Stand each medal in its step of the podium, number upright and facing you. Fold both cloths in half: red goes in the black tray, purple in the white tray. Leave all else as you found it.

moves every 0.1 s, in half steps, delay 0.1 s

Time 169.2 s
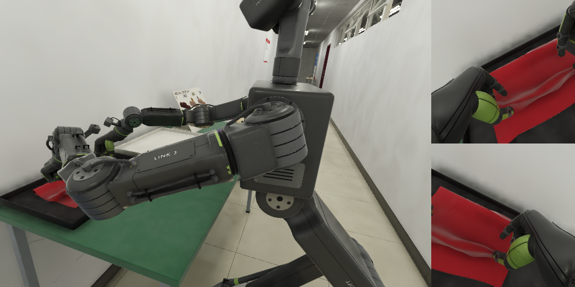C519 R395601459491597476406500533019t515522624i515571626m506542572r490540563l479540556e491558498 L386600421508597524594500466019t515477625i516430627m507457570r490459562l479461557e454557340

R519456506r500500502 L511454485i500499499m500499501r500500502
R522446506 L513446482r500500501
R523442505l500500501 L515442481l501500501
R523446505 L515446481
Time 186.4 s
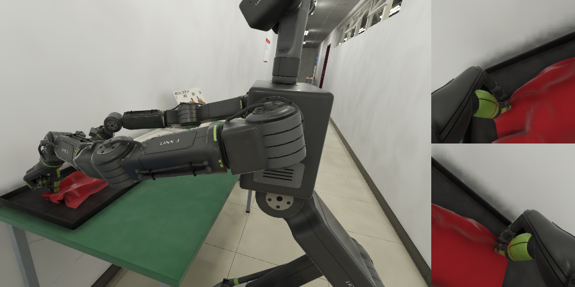C519 R376609463495599489401496515000t516538626i519552626m507543565r490540558l479540553e478553475 L370608420502599517599500486000t515463625i517449626m506456565r490459557l479459552e454553362

R524454500496504502500m500501498r500501499l500501499 L518454495499504507500e491488457
R530450500497504503500m500501499l500501499e520492553 L522450493499506507500m500499499r500499499
R535452497499504504500m500501499r499501499e520490553 L528450493500506506500r500499499
R538454494499504504500r499501499 L531452493500506506500
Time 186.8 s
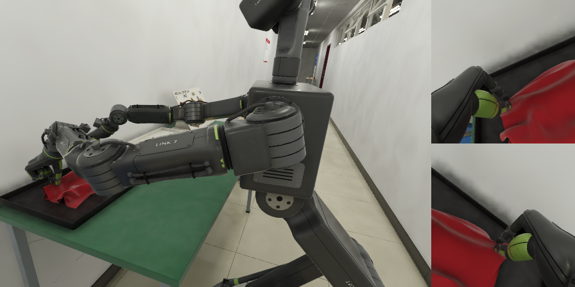C519 R381600463492599487402495517000t516538626i519552626m506545563r490541557l478541551e482553486 L373599419498599516598505482000t515463625i517449626m506455563r490458556l478458551e453552352

R541456491499504501500 L531456493502506504500r500499499
R538462491499504501500r500501499 L528462493
R531468493500504503500 L524470495500504500500
R521480495 L517480496
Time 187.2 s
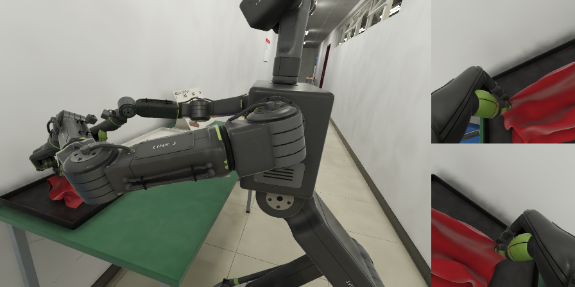C519 R389592462489598486402492521000t516538626i519552626m506545563r490542556l478541551e487551496 L379590418496599517597508479000t515463625i517449626m506455563r490457556l478458551e452550343

R510490498500502500500 L508490500500502500500
hold
L501498499
hold
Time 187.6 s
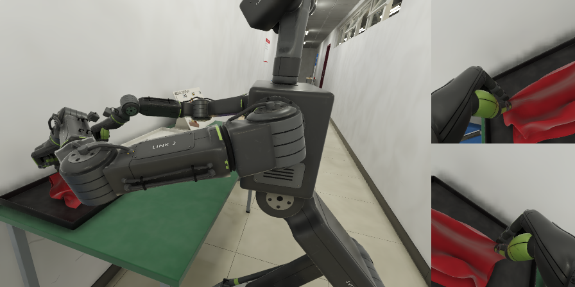C519 R390590462489598487403492522000t516538626i519552626m506545563r490543556l478541551e489551498 L380589418496599516597508478000t515463625i517449626m506455563r490457556l478458551e452550341

hold
hold
R500498497
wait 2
R503496500
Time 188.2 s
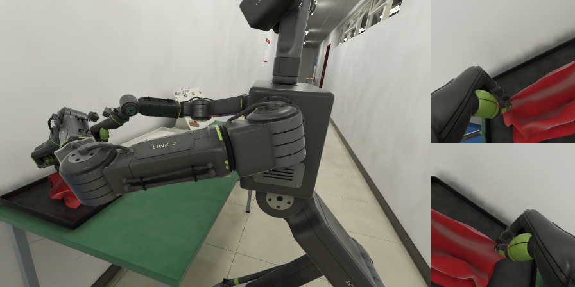C519 R390590461489598486403492522000t516538626i519552626m506545563r490543556l478541551e488551497 L380589417496599516597508478000t515463625i517449626m506455563r490457556l478458551e452550341

hold
L503496500
R510490498 L508488500
R518480498 L515480498501502501500
R528468496501502501500 L522468496500502503500
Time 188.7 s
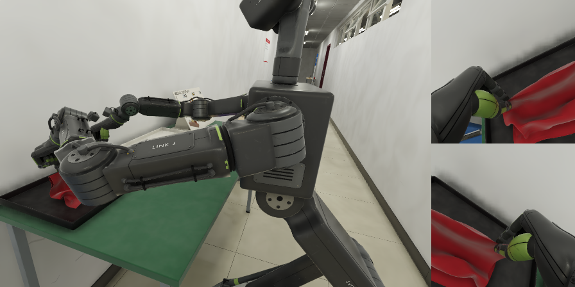C519 R391590461489598487403492522000t516538626i519552626m506545563r490543556l478541551e489551498 L381588418496599516597508478000t515463625i517449626m506455563r490457556l478458551e452550341

R536458493501504501500 L529456494500504503500
R542450492501506501500 L534448493
R545448492500506500500 L535448494501504501500
R546448491500504500500 L537448495501506501500e499476477
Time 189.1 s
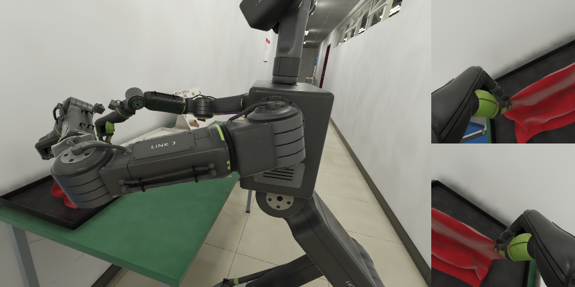C519 R398581460487598488404491524000t516538626i519552626m506545563r490543556l478541551e491549502 L386580416494598517597510476000t515463625i517449626m506455563r490457556l478458551e452547336

R546448491501504501500 L538446494500506500500
R545446489500504500500e506476514 L538444491500504500500
R543446491500504500500e506474514 L538444494500504500500
R543446491e505472513 L536444493500504500500
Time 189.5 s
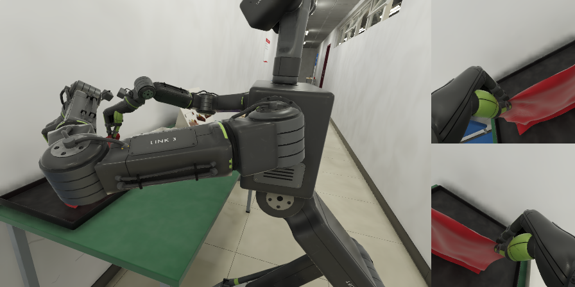C519 R407570459486598488405490528000t516538626i519552626m506545563r490543556l478541551e494545507 L394569415494598518595511472000t515463625i517449626m506455562r490457556l478458551e452543331

R543446491501502499500 L538446494
R541448491500504497500 L535450494500502500500
R535452491 L531452493500504500500
R528464493500502500500 L524464495
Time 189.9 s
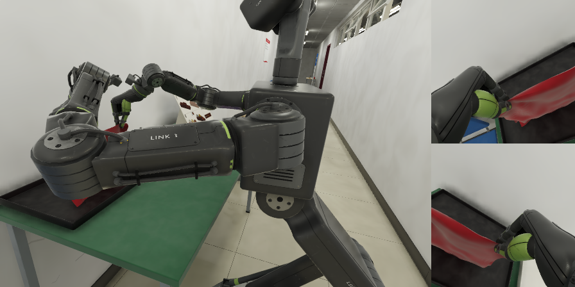C519 R416559457486598489405490530000t516538626i519552626m506545563r490543556l478541551e495539509 L402558414494598518595511470000t515463625i517449626m506455562r490457556l478458551e452538329

R520476496 L517476496
R510488498 L510486498
R504494498
hold
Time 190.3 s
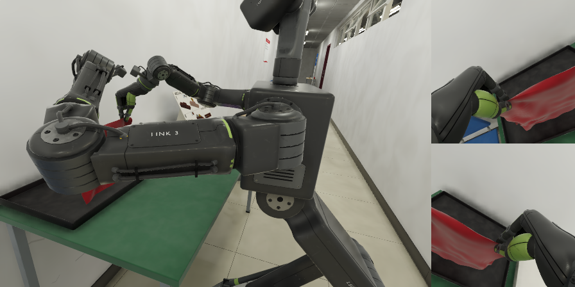C519 R420554456486598489406490531000t516538626i519552626m506545563r490543556l478541551e495537510 L405552413494598518594511469000t515463625i517449626m506455562r490457556l478458551e452536328

hold
hold
hold
hold
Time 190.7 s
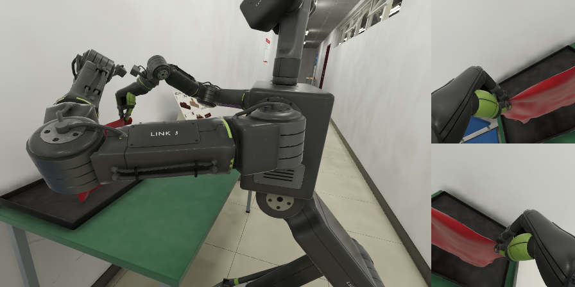C519 R420554456486598489405490531000t516538626i519552626m506545563r490543556l478541551e495537510 L405552413495598518594511469000t515463625i517449626m506455562r490457556l478458551e452536328

hold
hold
hold
hold
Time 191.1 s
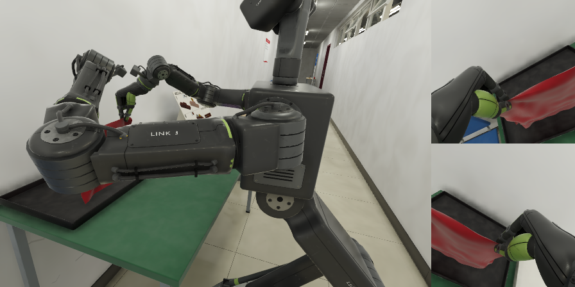C519 R420554456486598489405490531000t516538626i519552626m506545563r490543556l478541551e495537510 L405552413495598518594511469000t515463625i517449626m506455562r490457556l478458551e452536328

hold
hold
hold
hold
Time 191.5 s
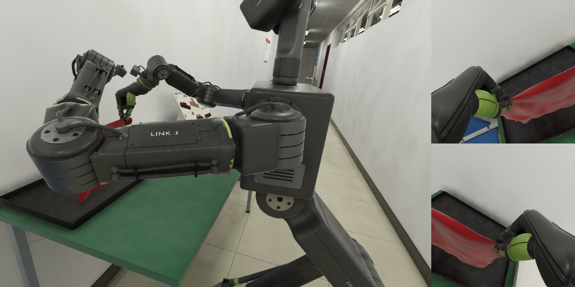C519 R420554456486598489405490531000t516538626i519552626m506545563r490543556l478541551e495537510 L405552413495598518594511469000t515463625i517449626m506455562r490457556l478458551e452536328

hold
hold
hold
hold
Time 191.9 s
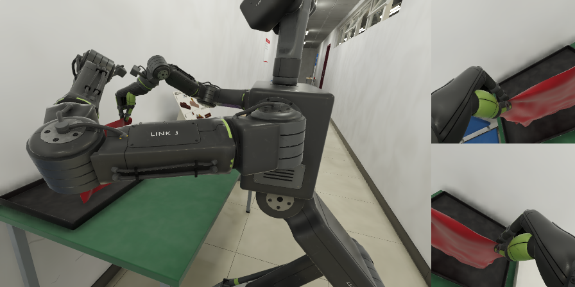C519 R420554456486598489405490531000t516538626i519552626m506545563r490543556l478541551e495537510 L405552413495598518594511469000t515463625i517449626m506455562r490457556l478458551e452536328

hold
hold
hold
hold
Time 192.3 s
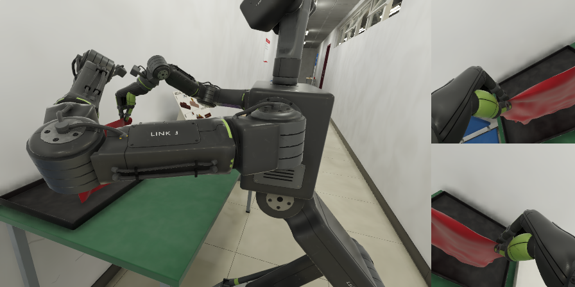C519 R420554456486598489405490531000t516538626i519552626m506545563r490543556l478541551e495537510 L405552413495598518594511469000t515463625i517449626m506455562r490457556l478458551e452536328

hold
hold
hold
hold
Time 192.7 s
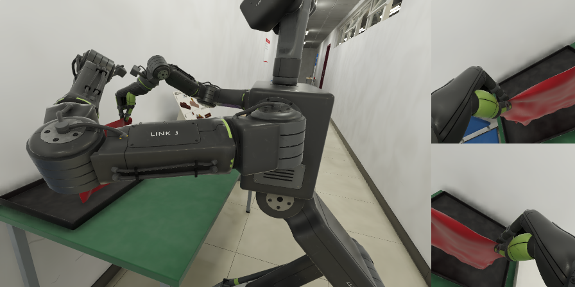C519 R420554456486598489405490531000t516538626i519552626m506545563r490543556l478541551e495537510 L405552413495598518594511469000t515463625i517449626m506455562r490457556l478458551e452536328

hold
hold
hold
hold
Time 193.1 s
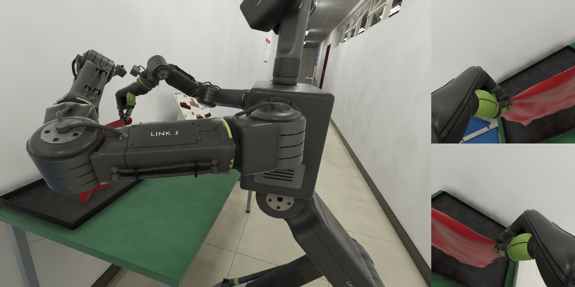C519 R420554456486598489405490531000t516538626i519552626m506545563r490543556l478541551e495537510 L405552413495598518594511469000t515463625i517449626m506455562r490457556l478458551e452536328

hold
R500508500 L500508500
R499522501501502501500 L496522502501502501500
R494540503502502504500 L492538503500502503500
R490550505500502506500 L490548505500502506500
